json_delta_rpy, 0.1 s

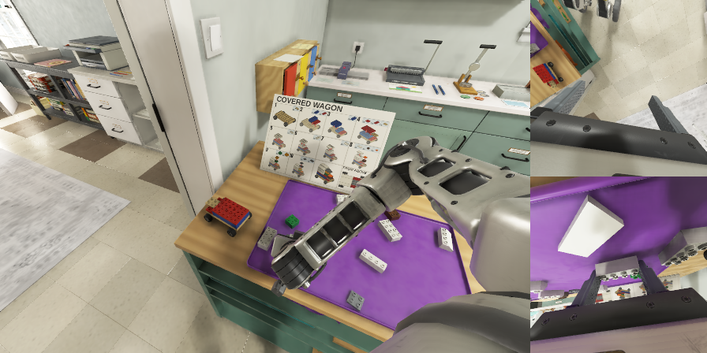R 359 -249 28, 50 -48 -72, 69 73 0, 63. L 359 291 422, 0 0 -100, 0 100 0, 110. Base. Head -24 42. Camera 116 -34 559, 68 -30 -67, -41 -91 0

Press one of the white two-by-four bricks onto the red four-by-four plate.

{"right": {"position": {"x": 0.2, "y": 0.2, "z": -0.9}, "grip": 0.48}}
